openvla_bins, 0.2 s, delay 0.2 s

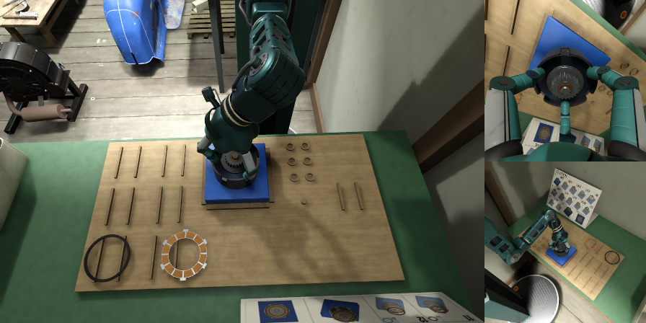R -15 -9 588, 3 46 89, 100 -4 -1, 77, tips 0 -45 152, 41 24 153, -41 24 152. Base. Camera 1450, -1 -46 -89

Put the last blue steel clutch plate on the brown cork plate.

128 128 128 128 128 128 181 128 125 128 130 130 128 125 130 128 128 128 128
